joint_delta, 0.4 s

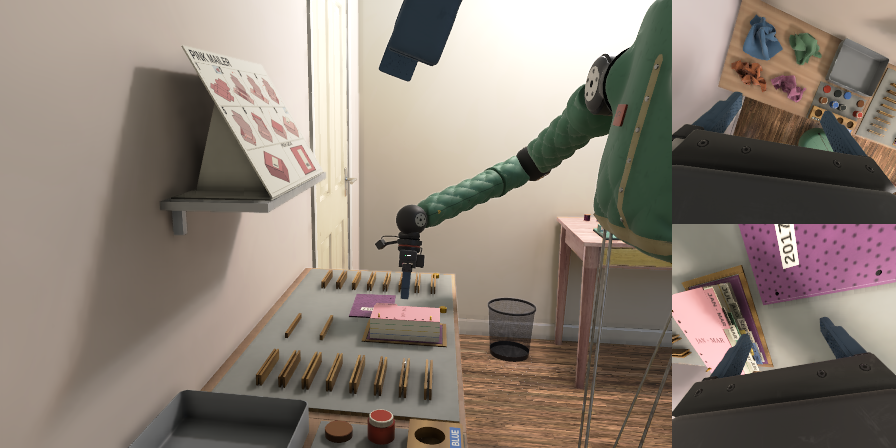R joints 5 68 -33 117 -112 63 38, 540 -407 68, 8 27 -96, -6 -96 -28, 95. L joints 33 110 -29 104 105 -70 7, 587 762 604, 36 2 -93, 4 -100 0, 110. Torso joints 869. Base. Camera 599 1050 573, 9 -97 -21, -100 -9 -1

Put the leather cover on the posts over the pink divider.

R565452445478383646547500 L501501499501501501500500
